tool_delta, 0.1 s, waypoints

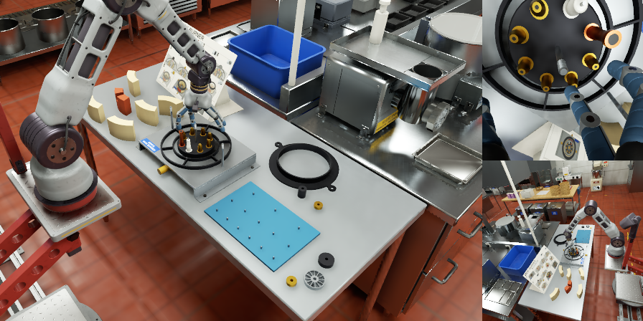R -135 890 1236, -10 100 1, -99 -10 4, 126, tips 19 -95 134, 18 58 147, -18 10 156, -18 -96 134. Base. Camera 1012, 2 65 76, 100 -3 0

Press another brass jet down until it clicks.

R500477492501501500500t500499500i500500500m500499500r500500500 B500500500
